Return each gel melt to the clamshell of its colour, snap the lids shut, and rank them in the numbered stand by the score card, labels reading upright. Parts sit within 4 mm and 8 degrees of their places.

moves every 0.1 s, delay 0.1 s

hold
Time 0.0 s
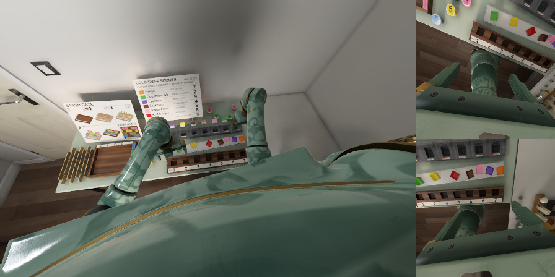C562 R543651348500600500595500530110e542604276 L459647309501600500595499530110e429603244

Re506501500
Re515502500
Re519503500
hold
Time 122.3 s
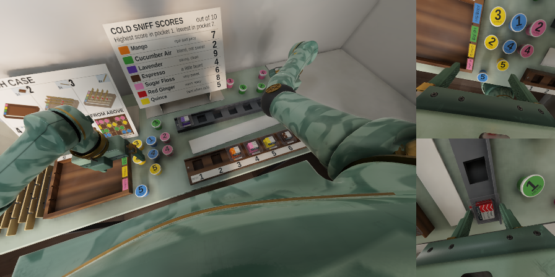C562 R586628381500600500469500595060e548569320 L431606285501600500595499530110e379571238

hold
hold
hold
hold
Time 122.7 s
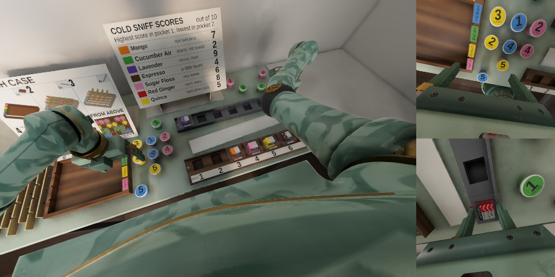C562 R586628381500600500468500595048e548569320 L431606285501600500595499530110e379571238

Re506508496
Re513515492
R501500499e517517490
R501500499e519515490
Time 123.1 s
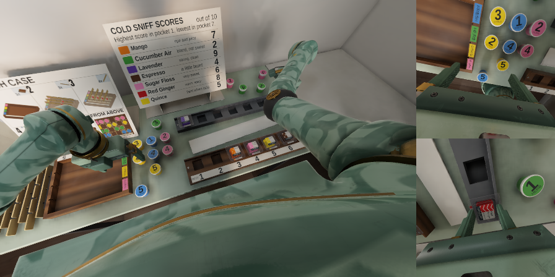C562 R586628381501600500468500595048e551572318 L431606285501600500595499530110e379571238

Re521514490
Re522512491
R501500499e522509492
R501498499e520506493
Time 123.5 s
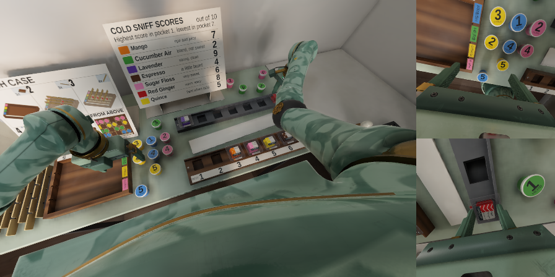C562 R586628381500600500468500595048e561579314 L431606285501600500595499530110e379571238

R501491499500501500500e513502496
R499482498e507501498
R495471494
R488469486
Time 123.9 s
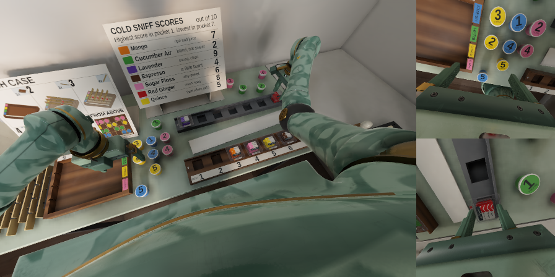C562 R585623381500600500469500595048e565580313 L431606285501600500595499530110e379571238

R477480474
R468492466500501501500e533523468
R462498462500500501500e552515466
R462501459e549505472
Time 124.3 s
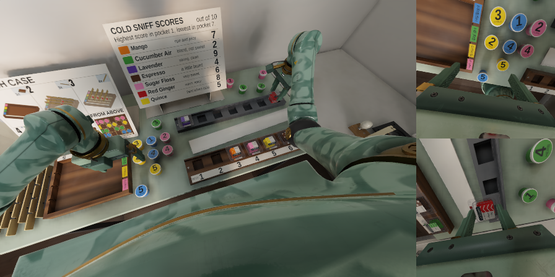C562 R574615370502600502470498595048e572587304 L431606285501600500595499530110e379571238

R461501459e535501478
R460500459e524500483
R461500458498500501500e516500487
R462500459e511501490
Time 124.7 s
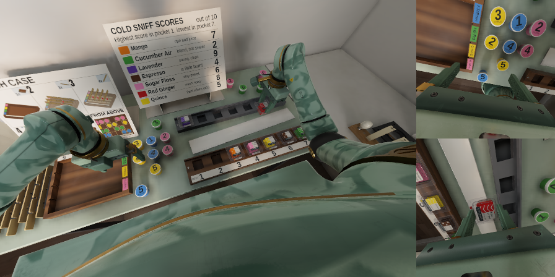C562 R558616352501600501469499595048e588589294 L431606285501600500595499530110e379571238

R461500459e507501494
R461500460e503500497
R461499460
R461499460
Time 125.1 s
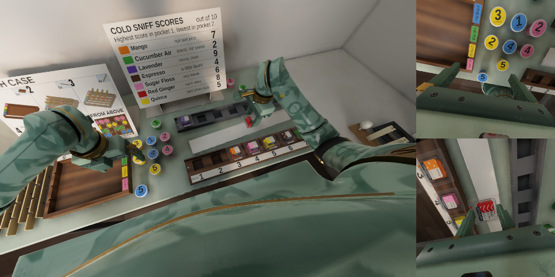C562 R541616334501600500468500595048e591589291 L431606285501600500595499530110e379571238

R461499460
R460499461
R460499461
R461499461
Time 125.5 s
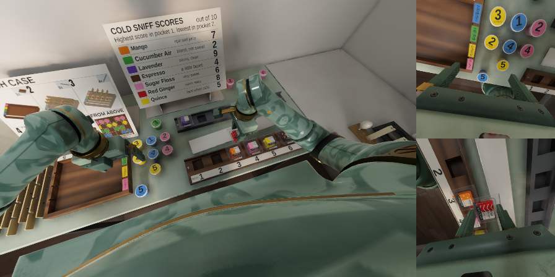C562 R525616317500600500468500595047e588590293 L431606285501600500595499530110e379571238

R462499462
R466500466
R475503476e480501508
R484505486
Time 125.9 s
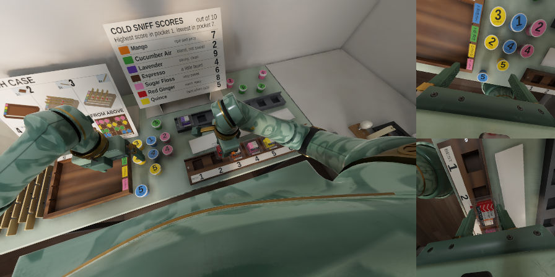C562 R510616300500600500468500595047e576590300 L431606285501600500595499530110e379571238

R492504494
R497503498
R499502500501500500500
hold
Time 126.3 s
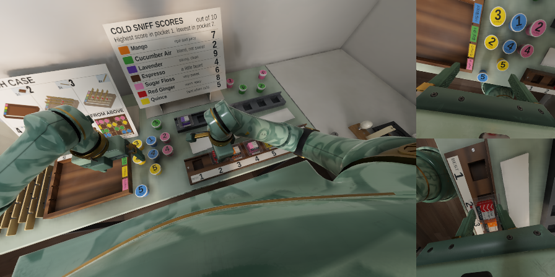C562 R507618299500600500468500595047e574591298 L431606285501600500595499530110e379571238

hold
hold
R499505499
R498511499
R499515499
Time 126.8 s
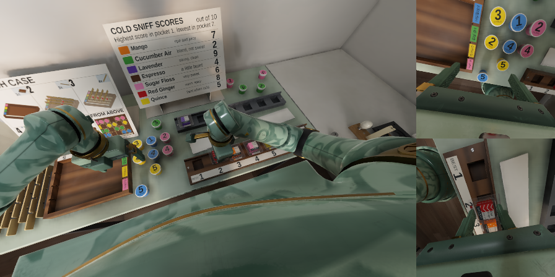C562 R507619299500600500468500595047e574592298 L431606285501600500595499530110e379571238

R500516499
R500515499
R500512500
R500507500
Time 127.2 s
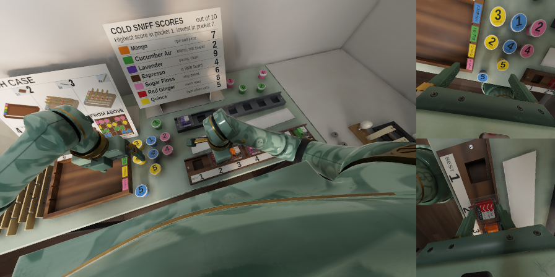C562 R507626298500600500468500595047e574596291 L431606285501600500595499530110e379571238

R500502500500499500513
hold
hold
R500500499
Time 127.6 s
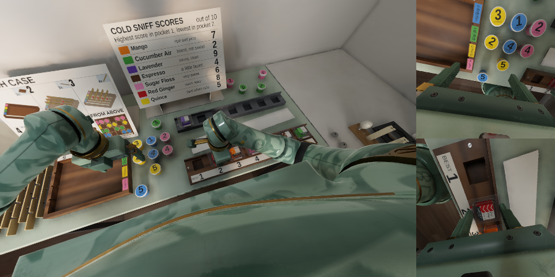C562 R507627299500600500468500595060e574597290 L431606285501600500595499530110e379571238

hold
hold
hold
R500492500
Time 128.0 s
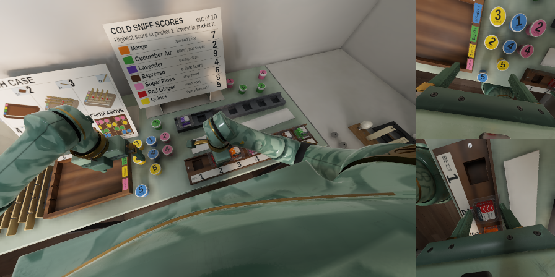C562 R506628299500600500468500595060e574597289 L431606285501600500595499530110e379571238

R498486503
R489486515
R478490528500501500500
R471494538
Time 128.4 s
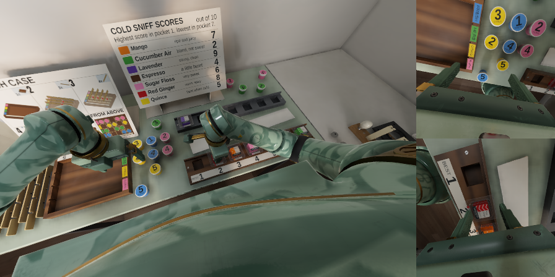C562 R502623305500600500468500595060e569594297 L431606285501600500595499530110e379571238

R468497542e466493516
R467499543e465492514
R467499543e463491511
R467499544e459492506
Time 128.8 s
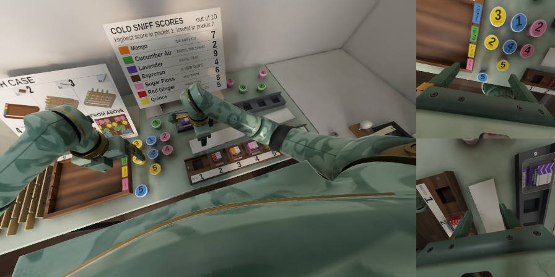C562 R489622320501600500468501595060e557591302 L431606285501600500595499530110e379571238

R467499543501500501500e455491502
R470499540e455491498
R474499534e458490496
R482500523e469492495
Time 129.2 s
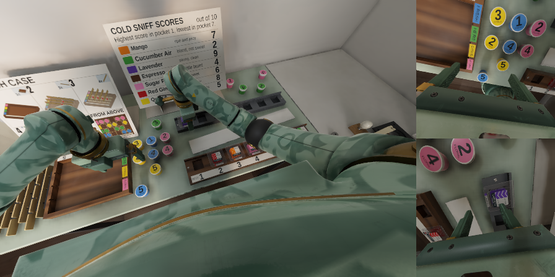C562 R476622338500600499468501595060e539587303 L431606285501600500595499530110e379571238

R490500513e481495496
R495500507
R498500504
hold
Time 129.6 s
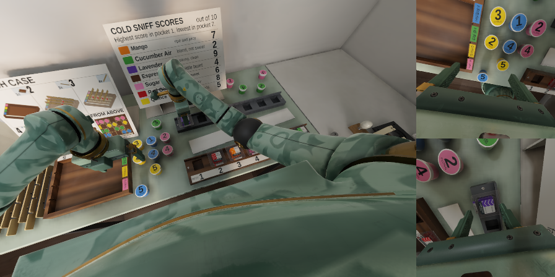C562 R471622343500600500468500595060e529584302 L431606285501600500595499530110e379571238

hold
R500500500
hold
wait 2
R500505500
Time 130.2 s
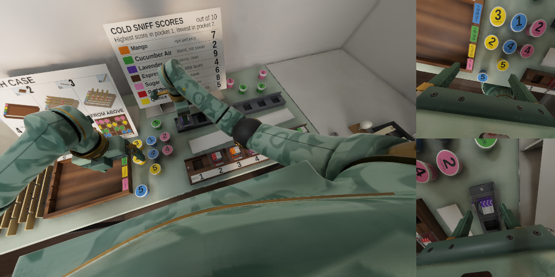C562 R471622344500600501468499595060e528584302 L431606285501600500595499530110e379571238

R500510499
R500512499
R501511500
R501507500
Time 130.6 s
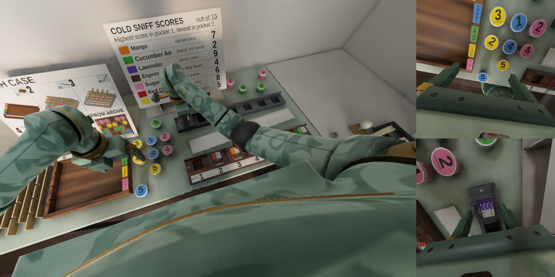C562 R471626344500600500469500595060e528585300 L431606285501600500595499530110e379571238

hold
hold
R500500500500500500480
hold
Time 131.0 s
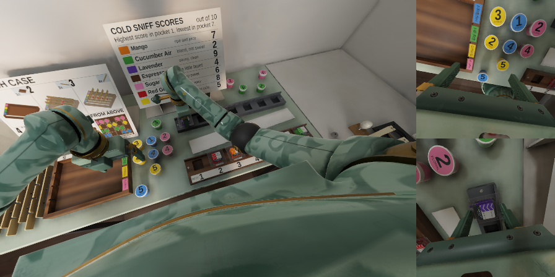C562 R471628344500600500469500595049e527585299 L431606285501600500595499530110e379571238

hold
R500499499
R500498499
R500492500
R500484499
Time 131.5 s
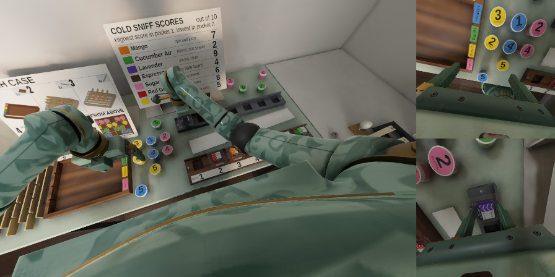C562 R471627344500600500469500595049e527585299 L431606285501600500595499530110e379571238

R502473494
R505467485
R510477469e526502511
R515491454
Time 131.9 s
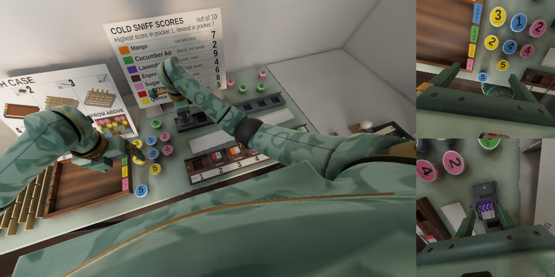C562 R472617341499600501468499595049e531584303 L431606285501600500595499530110e379571238

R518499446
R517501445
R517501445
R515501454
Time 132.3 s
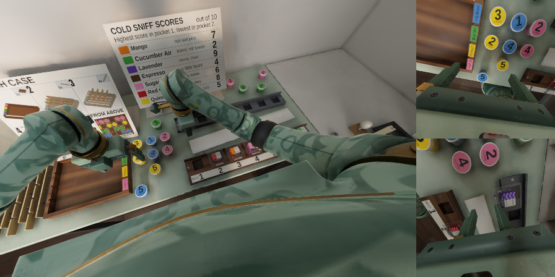C562 R479615320499600502468498595040e544589303 L431606285501600500595499530110e379571238

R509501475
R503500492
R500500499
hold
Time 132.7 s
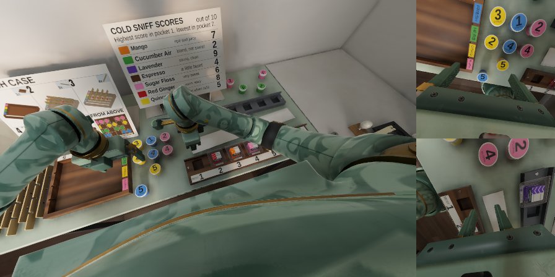C562 R483615308499600501468499595040e550589303 L431606285501600500595499530110e379571238

R500499501500500500520
R498499508
R494501518
R488502532500499500500
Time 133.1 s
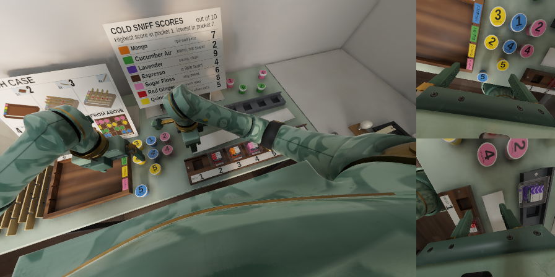C562 R483615310500600501468499595060e549589304 L431606285501600500595499530110e379571238

R485502544
R483502548500499500500
R484503545e475489504
R488502533501499501500
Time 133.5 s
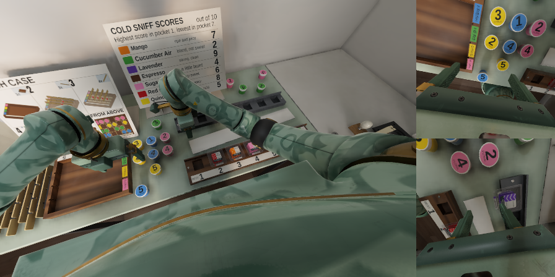C562 R476616326500600499467501595060e540587304 L431606285501600500595499530110e379571238

R493500521
R497499511
R498500505
R499500502
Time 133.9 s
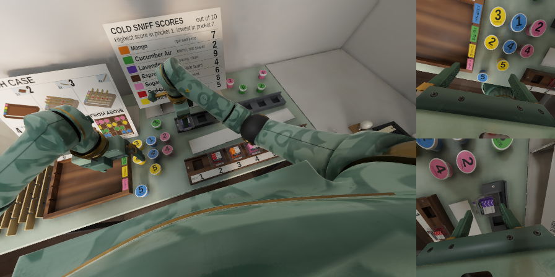C562 R473617337500600500467500594060e534584305 L431606285501600500595499530110e379571238

hold
hold
hold
R501506500
R502511499
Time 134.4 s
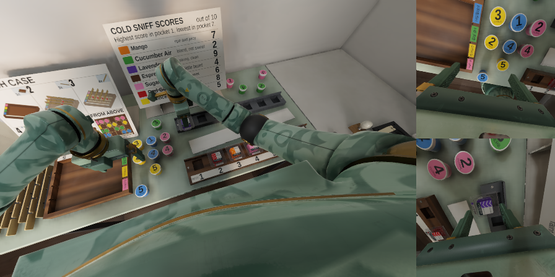C562 R472617337499600500467500594060e534584305 L431606285501600500595499530110e379571238

R502513499
R501512499
R500508499
R500503500e496503494
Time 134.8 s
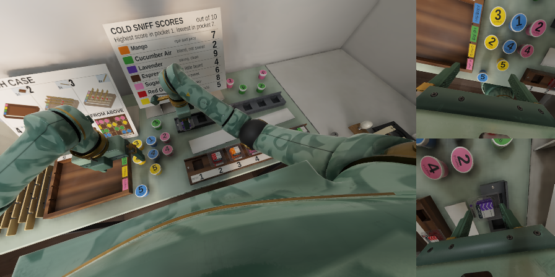C562 R473622337499600500467500594060e534586302 L431606285501600500595499530110e379571238

Re496502496
hold
hold
R500499500500500500480
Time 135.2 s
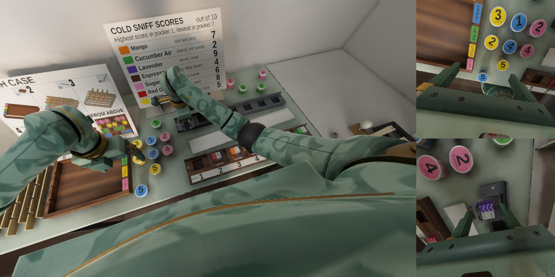C562 R473623337499600500467500594060e533587300 L431606285501600500595499530110e379571238

hold
hold
hold
R501498499
R501492499
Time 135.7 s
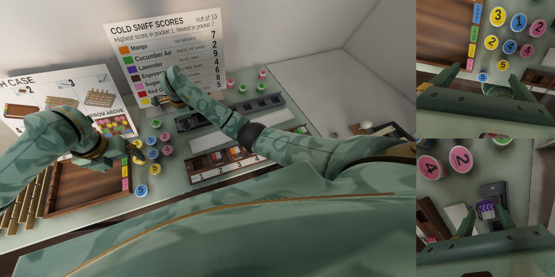C562 R473623337499600500467500594048e533587300 L431606285501600500595499530110e379571238

R501485497
R505482485
R510482470500501500500
R515489456
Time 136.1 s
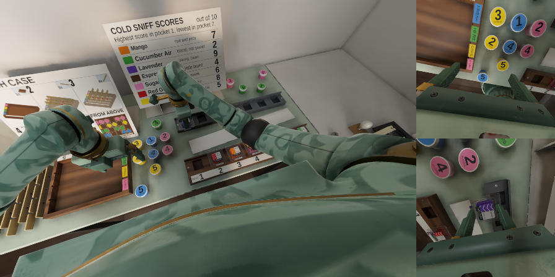C562 R475617333499600501467499594049e535586303 L431606285501600500595499530110e379571238

R517496449
R518500446
R517501446499501499500
R517501448
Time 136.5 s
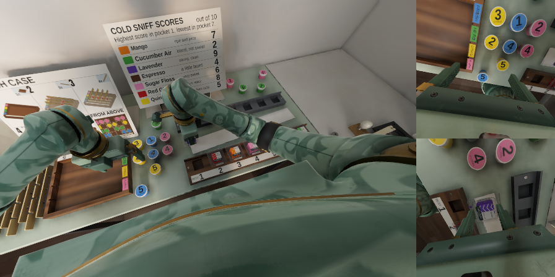C562 R482615312499600501468498595049e547590303 L431606285501600500595499530110e379571238

R516501452
R512503464
R508506477
R504506489
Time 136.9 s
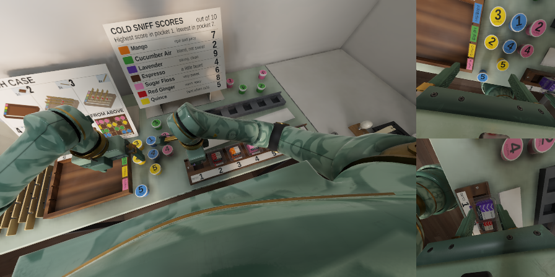C562 R488616294499600501468499595049e554590303 L431606285501600500595499530110e379571238

R501505496
hold
R500501499
hold
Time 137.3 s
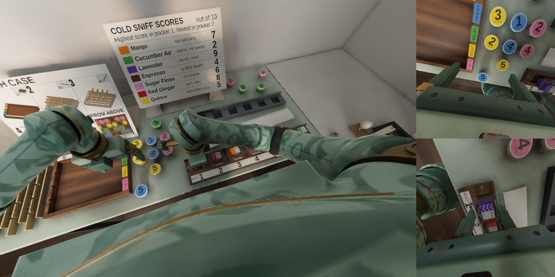C562 R488618293500600500468500595049e555592300 L431606285501600500595499530110e379571238

hold
hold
R501505500
R501511500
R501515499
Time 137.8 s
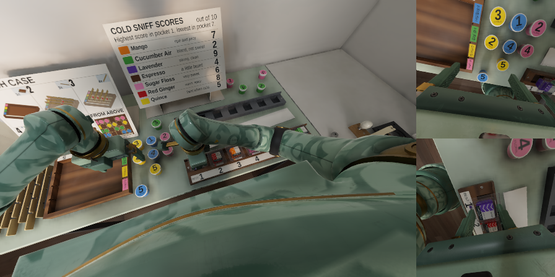C562 R488619293499600500468499595049e555593300 L431606285501600500595499530110e379571238

R500516499500499500500e504508488
R500515500
R501512500
R500506500
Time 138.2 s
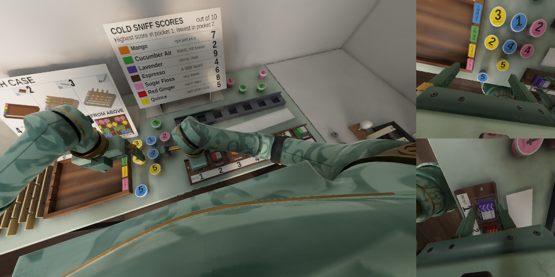C562 R488626293500600500467500595049e556596294 L431606285501600500595499530110e379571238

R500502499500500500512
hold
hold
R500500500
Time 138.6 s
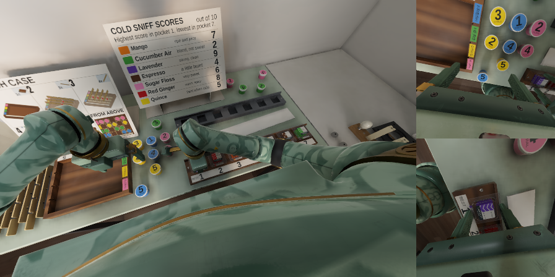C562 R488627292500600500468500595061e557597293 L431606285501600500595499530110e379571238

hold
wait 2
R500493500
R500485500
R499474503
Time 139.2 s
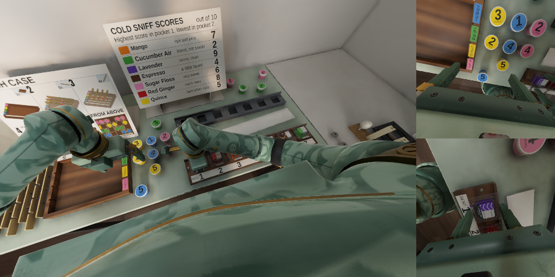C562 R488625293500600500468500595061e556597293 L431606285501600500595499530110e379571238

R498465506
R497463508500501500500
R497469510
R498479508
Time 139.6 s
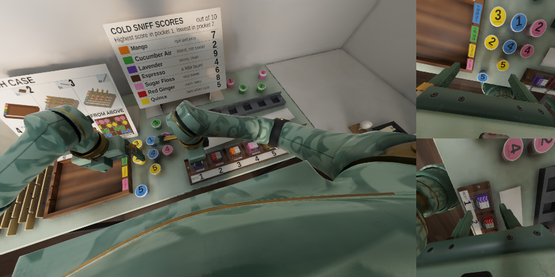C562 R487612295499600501468499595061e553588305 L431606285501600500595499530110e379571238

R499488505
R499494502
R499497501
R500498500
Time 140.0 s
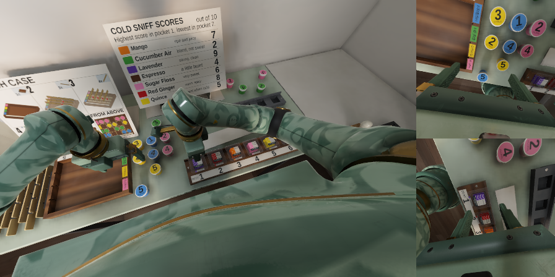C562 R487607297500600500468500595061e552582311 L431606285501600500595499530110e379571238

hold
R500499500
hold
hold
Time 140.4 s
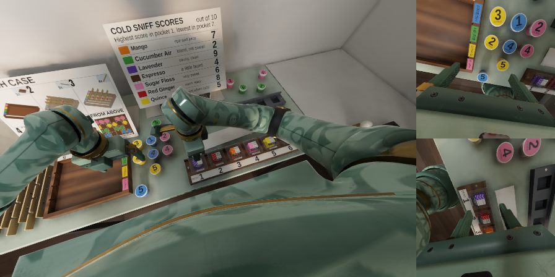C562 R487607297500600500468500595061e551582311 L431606285501600500595499530110e379571238

hold
hold
hold
hold
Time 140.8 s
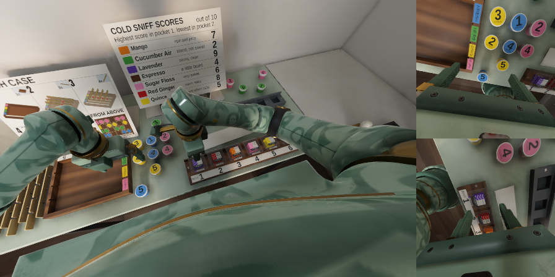C562 R487607297500600500468500595061e551582311 L431606285501600500595499530110e379571238

done
